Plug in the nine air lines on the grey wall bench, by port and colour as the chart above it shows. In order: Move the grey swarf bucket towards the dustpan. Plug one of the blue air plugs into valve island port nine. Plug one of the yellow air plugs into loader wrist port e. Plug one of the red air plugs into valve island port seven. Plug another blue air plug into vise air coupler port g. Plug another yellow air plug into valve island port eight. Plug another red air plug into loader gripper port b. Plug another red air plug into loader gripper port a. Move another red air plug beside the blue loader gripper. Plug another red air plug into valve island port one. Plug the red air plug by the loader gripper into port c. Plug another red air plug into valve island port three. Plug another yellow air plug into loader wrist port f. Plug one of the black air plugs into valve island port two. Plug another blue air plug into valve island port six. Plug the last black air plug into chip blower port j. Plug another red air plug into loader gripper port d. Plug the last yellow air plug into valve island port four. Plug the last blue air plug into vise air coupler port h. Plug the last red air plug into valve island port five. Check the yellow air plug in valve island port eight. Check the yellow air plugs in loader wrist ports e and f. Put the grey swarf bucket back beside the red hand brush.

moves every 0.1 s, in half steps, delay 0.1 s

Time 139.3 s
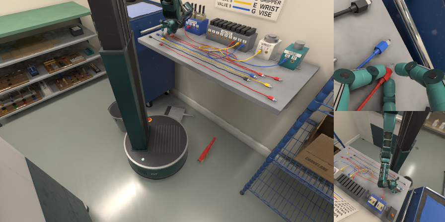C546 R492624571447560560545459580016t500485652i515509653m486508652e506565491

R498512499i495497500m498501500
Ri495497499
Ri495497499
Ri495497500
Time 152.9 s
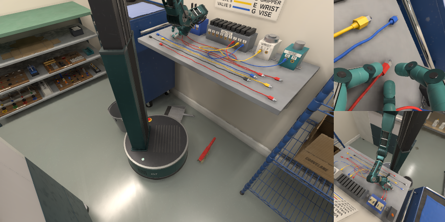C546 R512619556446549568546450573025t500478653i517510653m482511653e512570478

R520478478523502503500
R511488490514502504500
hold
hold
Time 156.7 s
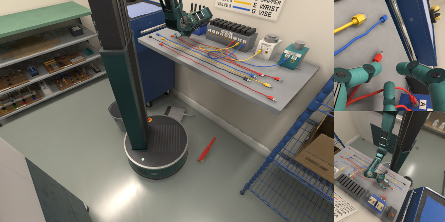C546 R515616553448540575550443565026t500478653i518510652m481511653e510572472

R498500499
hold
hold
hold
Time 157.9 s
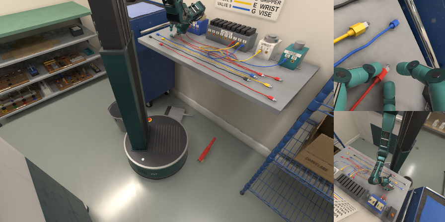C546 R507621559446560559543460581026t500478653i518510652m481511653e511568484

R519506512
R520502515
R512500514
hold
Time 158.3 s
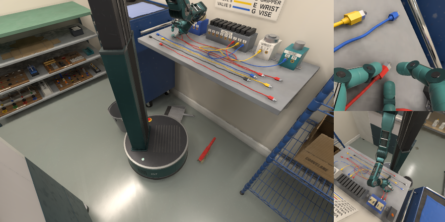C546 R511622562445560558543460581026t500478653i518510652m482511653e515564489

hold
hold
R496502494500510500500
R495504491500516500500
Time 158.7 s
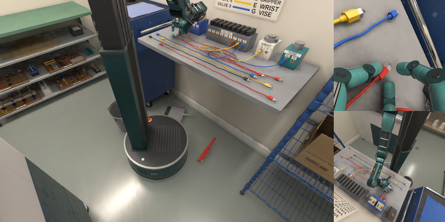C546 R511622562446560559543460581026t500478653i518510652m482511653e515564490

R493512491500516500500
R495518496500510500500
R499518497500506500500t500499500
hold
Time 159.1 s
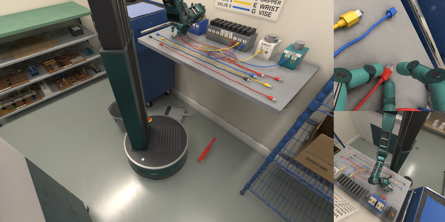C546 R510624561452559564551459576023t500481651i518510652m483510652e512567484

hold
Rt500495502m497502501
Rt500499502i498499500m500500501
Rt500501502i496498500m502499501
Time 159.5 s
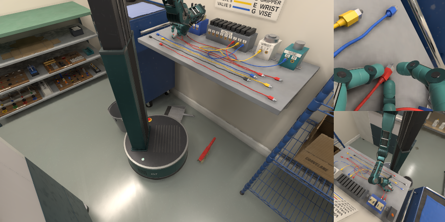C546 R510624561452559565551459576021t500482651i518510652m484509651e512568484

Rt500502501
Rt500497501i496497500m498501501
Ri496497500
Ri496497500
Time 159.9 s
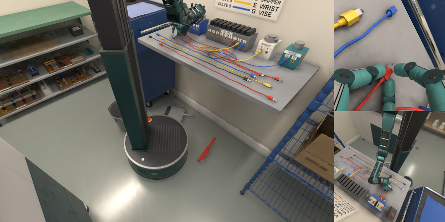C546 R510624561452559565552459575015t500484651i513508653m486508651e512568484

R498512499i495497500
Ri495497500
Ri495497500
Ri495497500
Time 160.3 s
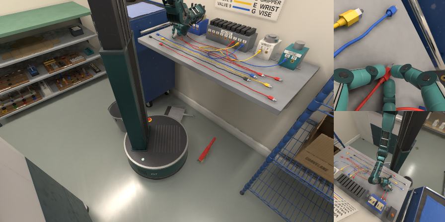C546 R510624561452559565552459575011t500484651i508505653m486508651e512568484

Ri495497500
Ri495497500
Rt500507497i486492490m511494494
Rt500505498i489494492m508495496
Rt500503499i492495494m505497498
hold
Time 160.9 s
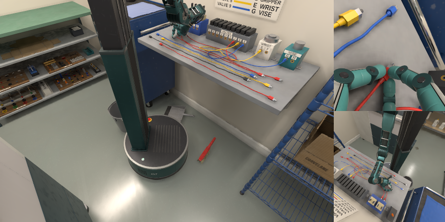C546 R510624562452559565552459575007t500485650i506503653m488507650e512568484

hold
R499508497t500501500i494496496m503498499
R499504497t500498501i501501498m499500500
R504496491503500499500t500495501i510506499m496503501
R512486483511500500500t500494502i513508501m494503502
R520476474519500502500t500494502m494503502
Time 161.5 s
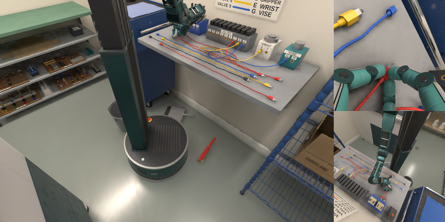C546 R510624561453559565552459575010t500483651i507504651m486508651e511568483

R526468465524502504500t500497501i507504501m497502501
R525470467523502503500t500499500
R519476476519502502500
R509486489513500501500
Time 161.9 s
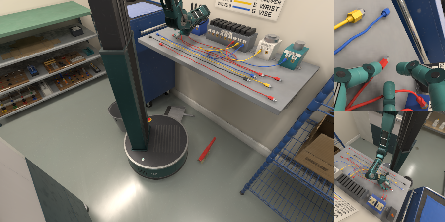C546 R515618555452548573553449568026t500478653i518511653m482511652e510572475

hold
hold
hold
R489506515487502499500
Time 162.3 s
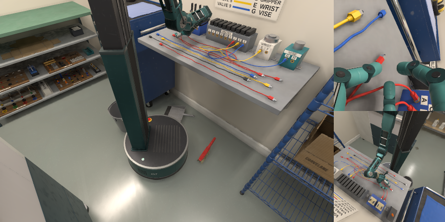C546 R516616554452544576553446565027t500478653i519511653m482511652e510573473

R477512529475502498500
R470518539470502498500
R471522537470504498500
R476522520481504498500
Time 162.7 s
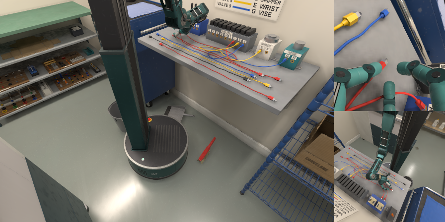C546 R512618558453554570554455571027t500478653i519511653m482511652e510571478

R482520501
R481512488
R479504484
R483500488
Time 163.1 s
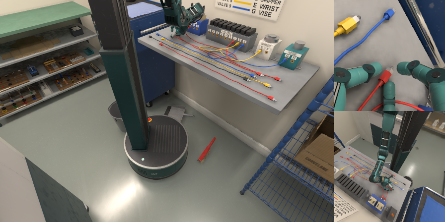C546 R508622560455560566555460574027t500478653i519511653m481511652e509570480

hold
hold
hold
hold
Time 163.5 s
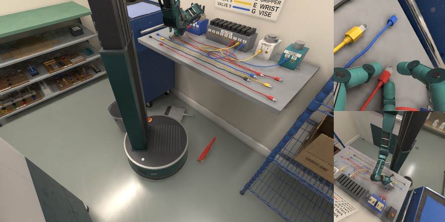C546 R506622559455560566555460574027t500478653i519511653m481511652e507571478

R501500498
R501500498
hold
hold
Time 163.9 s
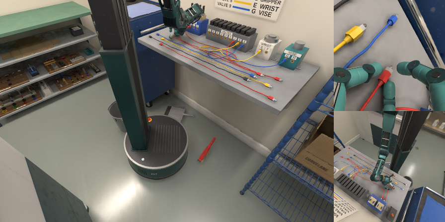C546 R506622559455560566555460574027t500478653i519511653m481511652e507571478

R506504501500494500500
R508508501500490500500
R508512501500492500500
R504516500498496499500
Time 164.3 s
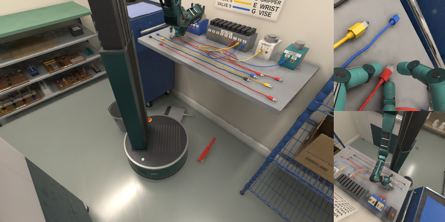C546 R507623559452560564551460576026t500479652i519511653m481511652e509570480

R503516499
hold
hold
R503514499t500499502i497498500m500500501
Rt500502501i495497500m502499501
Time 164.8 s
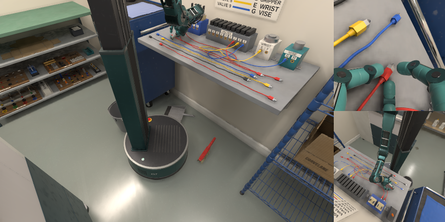C546 R507624559451560564550460576023t500482651i519511653m483510651e510569481

Rm502499501
Rt500497501i495497499m499500501
Ri495497500m497502501
hold
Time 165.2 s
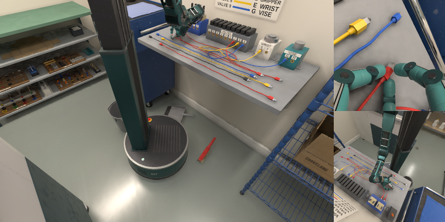C546 R508624559451560564550460576015t500485651i514508653m486508652e510569482

Ri496498500
R498512499i495497500
Ri495497500
Ri495497500
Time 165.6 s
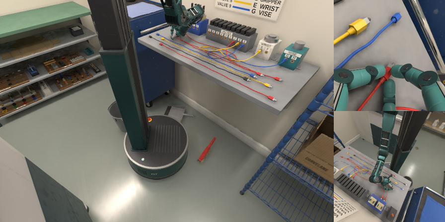C546 R508624559451560564550460576012t500484651i509505653m486508651e510569482

Ri495497500
Ri498499499m498501501
Rt500505498i489493492m508495496
Rt500503499i492495494m505497498
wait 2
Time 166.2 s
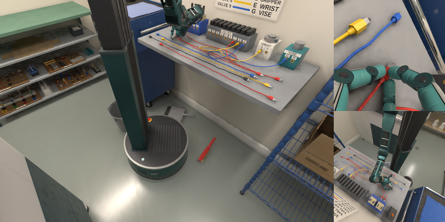C546 R508624559451560564550460576008t500485650i506503653m487508651e510569482

R499506497t500501500i494496496m503498499
R500502496500500500500t500498501i501501498m500500501
R505494489506500501500t500495502i510506500m496502502
R512486481513502501500t500494502i513508501m495503502
R522474475521502502500t500495501m495503501
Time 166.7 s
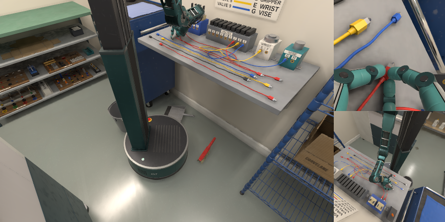C546 R508624558451559565550459576011t500483651i507504651m486508652e509570480

R527468468527502503500m497502500
R524472469527502503500t500499500
R519478476523502503500
R511488490513502501500
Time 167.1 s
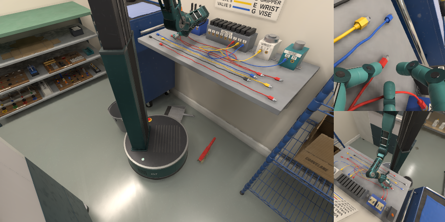C546 R513618553451547574552448567026t500478652i518510653m481511652e508573472

R503496497
hold
hold
Rm501500500
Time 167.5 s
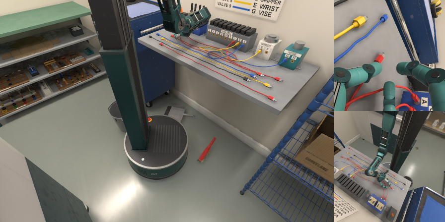C546 R514616551452542577553444564027t500478652i518511653m481511652e507574470

hold
hold
R499500502
hold
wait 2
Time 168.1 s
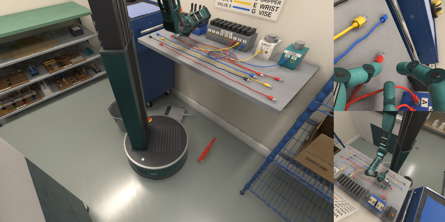C546 R514616552452542577553444564026t500478653i518511653m482511652e507574470

R491504511489498500500
R480508522479496498500
R473512532471494496500
R470516533468496497500
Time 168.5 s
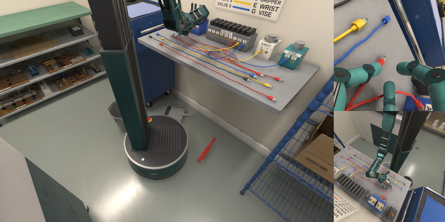C546 R511617554451550572551450570026t500478653i518511653m482511652e508573473

R479520528475498498500
R488526517486498498500
R505518513
R518506514
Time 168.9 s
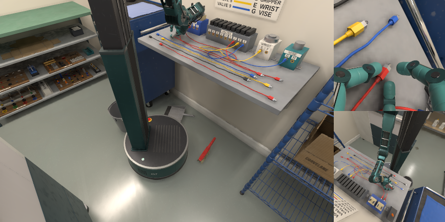C546 R508622559450560562549460578026t500478653i518511653m482511652e510570481

R525498517
R523500517
R514502513
hold
